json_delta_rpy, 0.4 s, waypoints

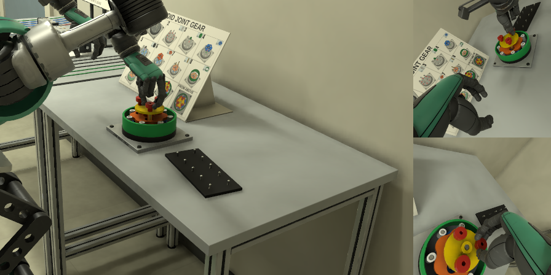R 480 -41 962, 1 1 -100, 44 -90 0, 14, tips 8 33 124, 25 57 124, 7 66 126, -10 43 56, -22 41 51. L 432 263 1022, 0 0 -100, -74 67 0, 36, tips 15 -21 125, 24 -72 126, 6 -72 125, -10 -40 66, -21 -39 59. Base. Camera -218 -1182 1469, 56 71 -41, 80 -59 7

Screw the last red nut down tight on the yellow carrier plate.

{"right": {"position": {"x": -2.6, "y": -3.7, "z": 0.6}, "rotation": {"roll": 0.0, "pitch": 0.6, "yaw": -15.3}, "grip": 0.00, "thumb": {"thumb_x": 16.6, "thumb_y": 33.9, "thumb_z": -15.0}, "index": {"index_x": -3.5, "index_y": -10.5, "index_z": -4.5}, "middle": {"middle_x": -2.0, "middle_y": -23.0, "middle_z": -11.0}, "ring": {"ring_x": -0.4, "ring_y": -0.5, "ring_z": 0.4}, "little": {"little_x": 1.1, "little_y": -1.6, "little_z": 1.9}}, "left": {"position": {"x": -1.4, "y": -0.9, "z": 1.2}, "rotation": {"roll": 0.1, "pitch": -0.1, "yaw": -0.6}, "thumb": {"thumb_x": -0.4, "thumb_y": -0.3, "thumb_z": -0.1}, "index": {"index_x": 0.0, "index_y": 0.1, "index_z": 0.0}, "middle": {"middle_x": -0.5, "middle_y": -1.0, "middle_z": 0.7}, "ring": {"ring_x": -0.1, "ring_y": -0.1, "ring_z": -0.9}, "little": {"little_x": 0.2, "little_y": 0.0, "little_z": 0.1}}, "base": {"forward": -0.2, "left": 0.1, "turn_left": 0.0}}
